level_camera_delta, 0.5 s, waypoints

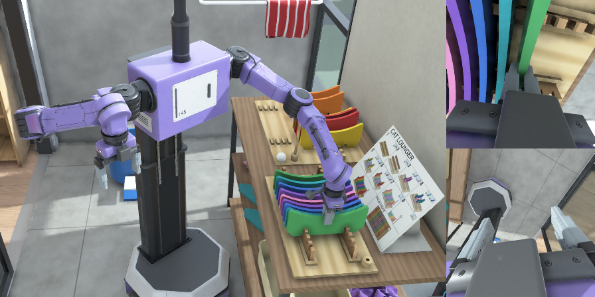R -255 825 996, 0 100 0, -75 0 -67, 94. L 402 1134 1163, 0 100 0, 11 0 -99, 11. Base. Camera 1244, 2 59 81, 100 -4 0

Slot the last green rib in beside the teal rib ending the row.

R500500500 L500515500500500500495 B500500500
